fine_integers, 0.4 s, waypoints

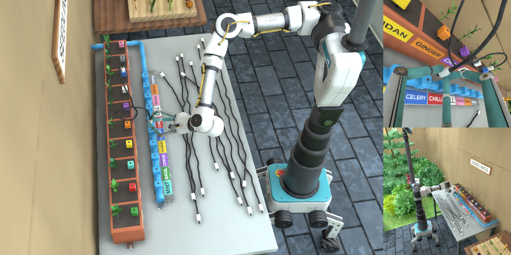R 707 16 906, 82 -41 -40, -25 -88 40, 9, tips 0 -13 198, -5 7 193, -10 4 197. Base. Camera 544 1156 2294, 0 -62 -78, -100 0 0
70714,1644,90606,22814,-129,13452,941,0,-1328,19793,-537,712,19323,-1022,436,19737,0,0,0

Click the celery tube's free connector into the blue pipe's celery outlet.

70703,1585,89732,22666,-138,13561,4076,-50,1698,18513,-2690,-1511,17717,2874,-1570,17440,1,-9,2
